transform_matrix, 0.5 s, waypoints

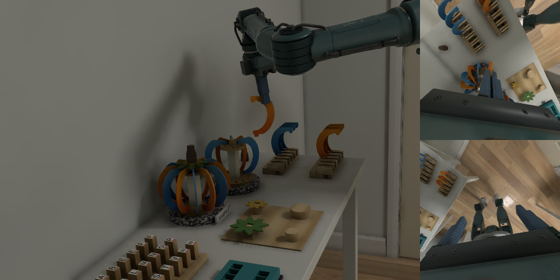R 345 -72 406, 0 0 -100, 0 -100 0, 110. L 451 408 239, -3 -13 -99, -98 19 1, 2. Base. Camera -688 1134 518, 87 -42 -27, -46 -89 -8
right matrix: 1.000 -0.001 0.000 0.345 -0.001 -1.000 0.001 -0.072 0.000 -0.001 -1.000 0.406; gripper: 0.110
left matrix: -0.183 -0.983 -0.032 0.451 -0.974 0.186 -0.130 0.408 0.134 0.007 -0.991 0.239; gripper: 0.002
base: 0.000 0.000 0.000

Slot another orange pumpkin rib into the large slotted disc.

right matrix: 1.000 -0.001 0.000 0.345 -0.001 -1.000 0.000 -0.072 0.000 0.000 -1.000 0.406
left matrix: -0.408 -0.911 -0.058 0.453 -0.905 0.412 -0.108 0.426 0.123 0.008 -0.992 0.248; gripper: 0.000
